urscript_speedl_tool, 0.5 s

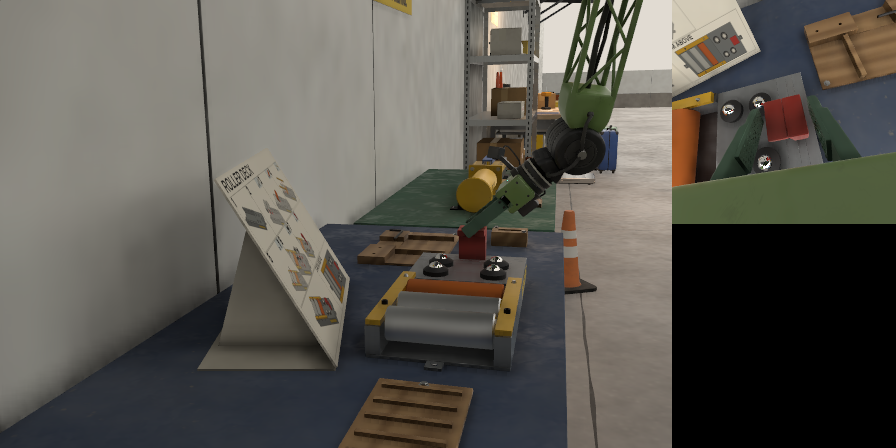R 244 280 1255, -72 65 23, 30 0 95, 58. Base. Camera 384, -1 21 98, 100 3 0

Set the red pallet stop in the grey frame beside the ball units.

speedl(in_tool([0.052, 0.000, -0.087, 0.00, 0.00, 0.00]), a=5)
rq_move(58)
set_base([0.000, 0.000, 0.000])
